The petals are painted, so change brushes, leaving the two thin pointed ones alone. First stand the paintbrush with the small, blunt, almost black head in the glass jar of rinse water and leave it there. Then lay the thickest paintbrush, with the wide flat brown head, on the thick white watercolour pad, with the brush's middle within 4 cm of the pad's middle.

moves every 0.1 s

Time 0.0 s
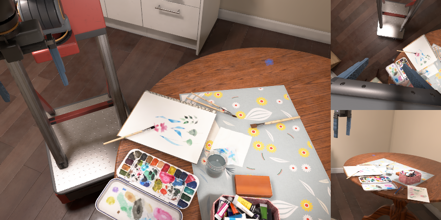C552 R413635367499600500593501537128e388540467

R500500500500500500460
R503504502500501500460
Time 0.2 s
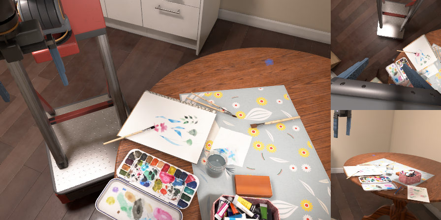C552 R413635367499600500593501537128e388540467

R507510504501502500460
R511517506502506501500
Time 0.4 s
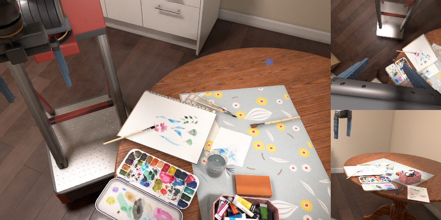C552 R415638368499600501594501535124e388541466

R513522508504511501500
R514525509505515501460
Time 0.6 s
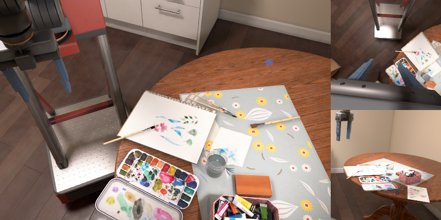C552 R418643370498600505597501525081e388541464

R513525508505517501462
R513525508505517500500
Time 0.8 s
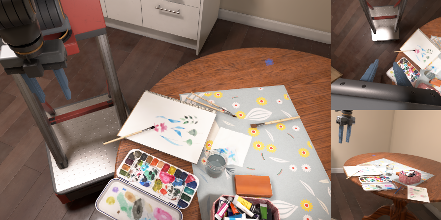C552 R421648372498600508599501513054e390541461

R512525508506517500500
R512525508506517500500
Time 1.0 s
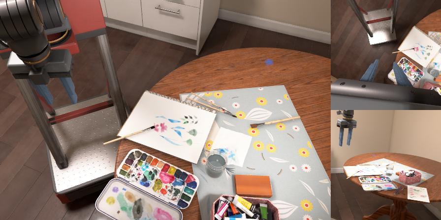C552 R423654374499599513600501500054e391541457

R512525508506517499500
R512525508506517499500
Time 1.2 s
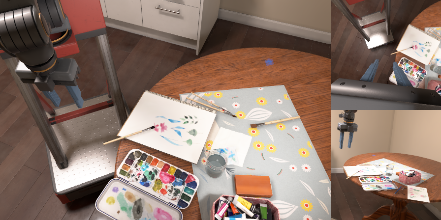C552 R425658375501599516600501491054e393542453

R512525507506518499500
R512525507505518498500
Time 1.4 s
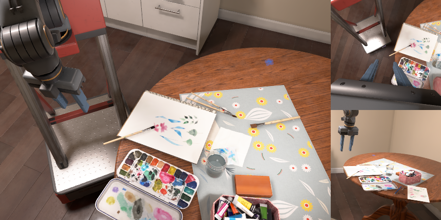C552 R429664377505598521597501474054e394543449

R512525506505517498500
R512525506505517497500
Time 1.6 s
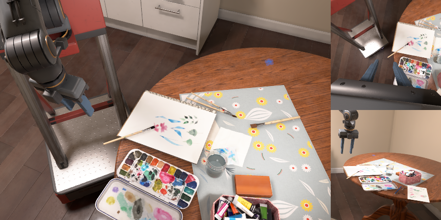C552 R430668378508597523594501465054e395544446

R512525506505517497500
R511524506505517497500
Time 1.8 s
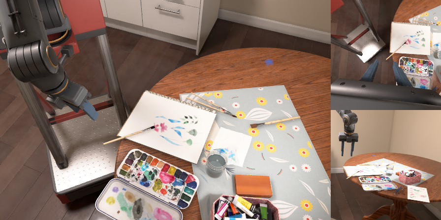C552 R433674379513596525589500453054e396544443

R512526505505517497500
R512526505504517496500
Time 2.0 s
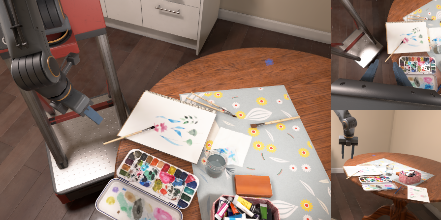C552 R436681381520594527580501440054e397546439

R512525504504518496500
R511525504504518496500
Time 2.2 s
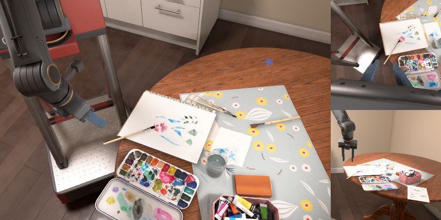C552 R439686381526593527571501430054e398547436

R511526504504517495500
R511526504503517495500
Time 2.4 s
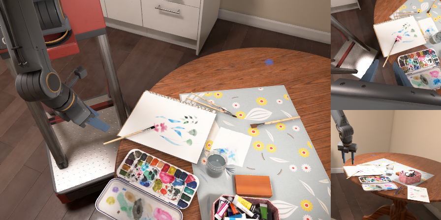C552 R441692382533591526562500421054e398548432

R510526503503517495500
R509526503503517495500
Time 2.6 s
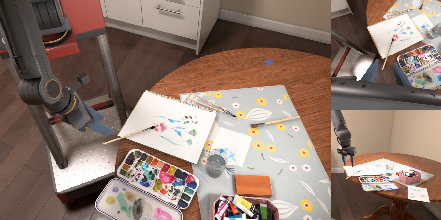C552 R443696383537590524554500416054e399550429

R509528502502516495500
R507526502501512497500
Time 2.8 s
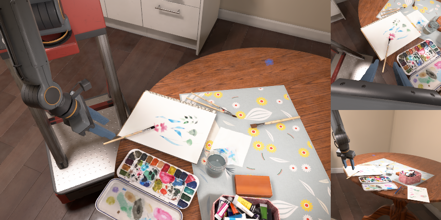C552 R446704384544587520541500409054e399552425

R504522501501507498500
R502514501500504499500
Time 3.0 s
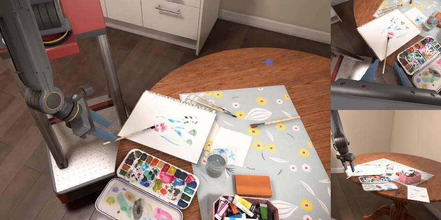C552 R446708384546587519538500407054e400554421

hold
R500500500
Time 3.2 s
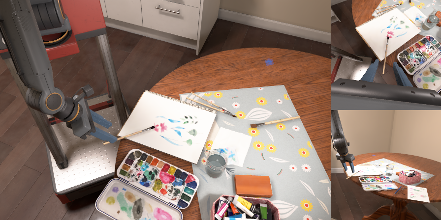C552 R446709384546587518537500407054e401554420

hold
R500500500500499500482
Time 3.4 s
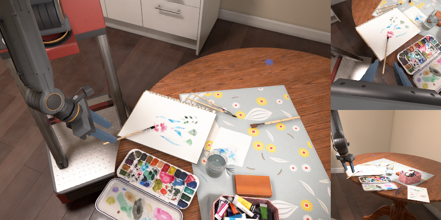C552 R446709384546587518537500407054e401554420

R500504501
R500509502500500500500
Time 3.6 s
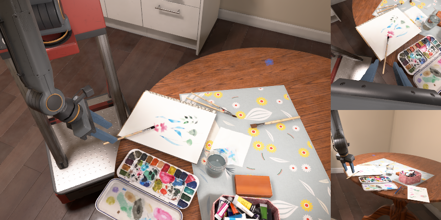C552 R446710384546587519537500407046e401554419

R500518502
R500526502
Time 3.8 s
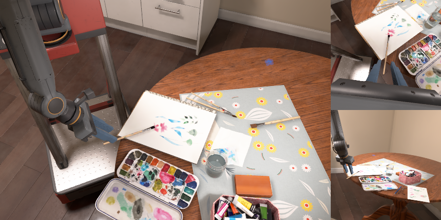C552 R446714384546587518537500407036e402556416

R500526501
R499519500
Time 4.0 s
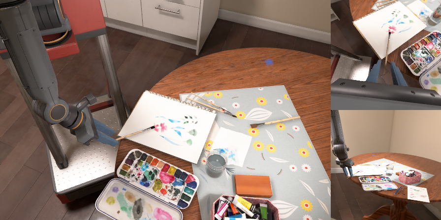C552 R446720385546587519537500407036e403560411

R499511500
hold
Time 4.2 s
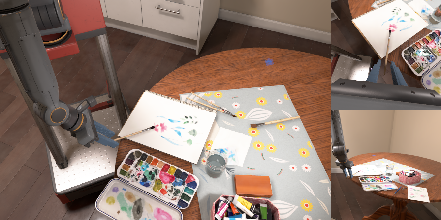C552 R446721385546587518537500407036e403561409

R500501500
R500500500500500500464
hold
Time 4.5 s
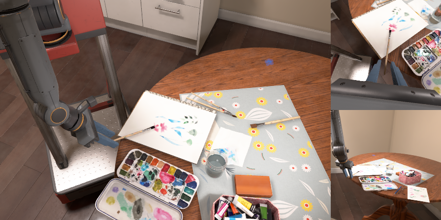C552 R446722385546587518537500407036e404561409

hold
hold
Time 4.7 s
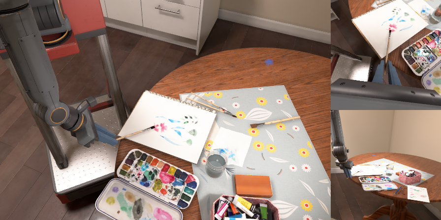C552 R446722385546587518537500407006e404561409

hold
hold
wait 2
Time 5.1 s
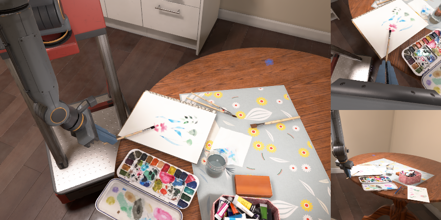C552 R446722385546587518537500407005e404561409

R502491498500500501500
R506481495499500502500
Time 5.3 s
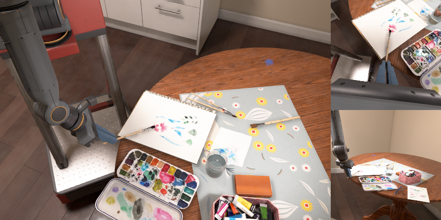C552 R447719384546587518537500407005e404561410

R511469491497498506500
R515461488496497510500
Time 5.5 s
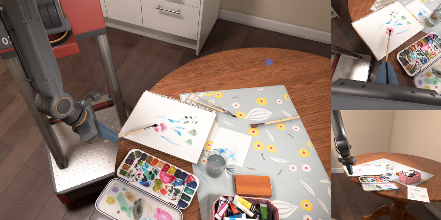C552 R449712382540590517539500408005e404557416

R519456485495497513500
R523456482494497513500
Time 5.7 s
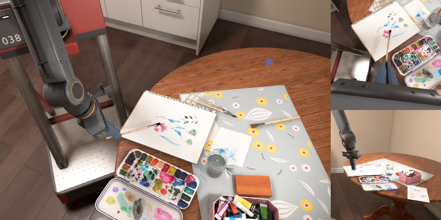C552 R454703378531594514541500409005e406552425

R526458481494497514500
R528460481494496514500
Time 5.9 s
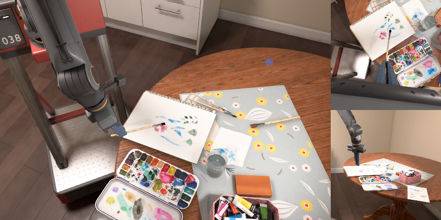C552 R459694374520597510543500410005e407550431

R531462481493496514500
R532464481492497514500
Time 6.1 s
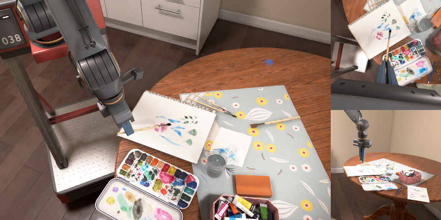C552 R466685370510599505546500411005e411550434

R535466480492497514500
R537469480492496514500
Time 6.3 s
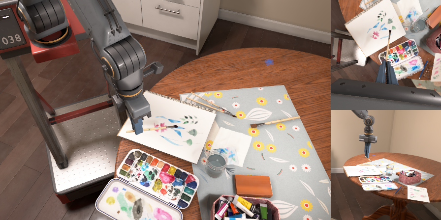C552 R473678365499600499548500412005e415551435

R539471481492496514500
R540472481491496515500
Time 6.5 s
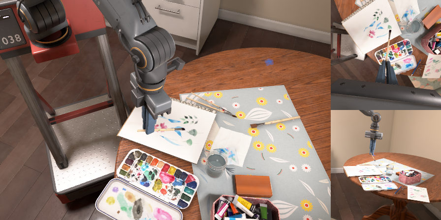C552 R482672361488599493551500414005e422553434

R542475481491496515500
R544478482491496515500
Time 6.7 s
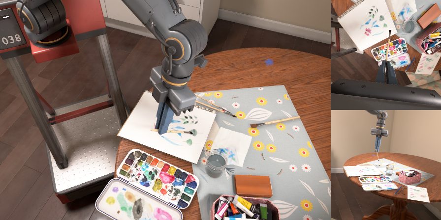C552 R491666357477596486553500415005e430558432

R545481483490496514500
R546485483489495514500
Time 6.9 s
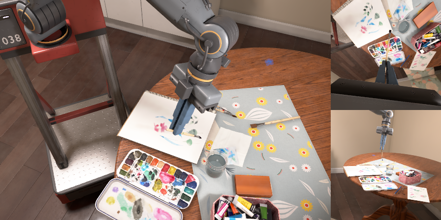C552 R501662353468592478556500417005e440564429

R547489483490495514500
R545494484491496513500
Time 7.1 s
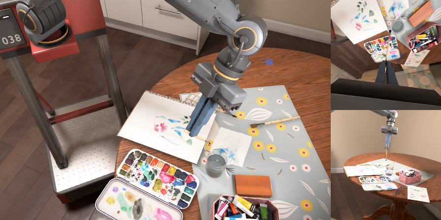C552 R511660349459587471558500419005e451573428

R534500486493497509500
R521504489496498505500
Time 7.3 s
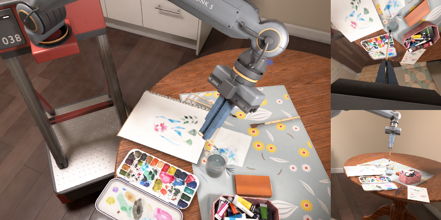C552 R517660347455583467559500420005e459583426

R509504493
R503503497
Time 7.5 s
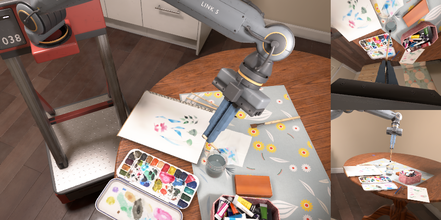C552 R519660346454582466560500420005e462588425

hold
hold
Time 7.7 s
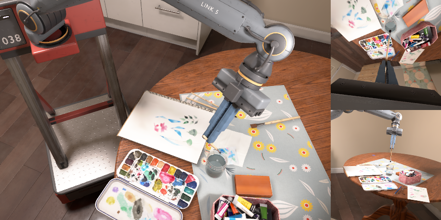C552 R519661345454582466560500420005e462588425

R499506499
R499514498
